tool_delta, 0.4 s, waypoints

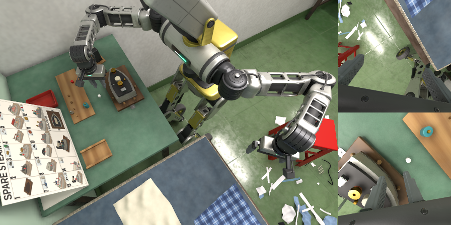R -338 751 504, 1 100 0, -100 1 1, 32. L 347 716 162, 0 100 0, -95 0 30, 110. Base. Camera 863, -1 90 43, 100 1 0

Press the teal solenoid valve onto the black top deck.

R552577520500500562500 L500500500 B500500500
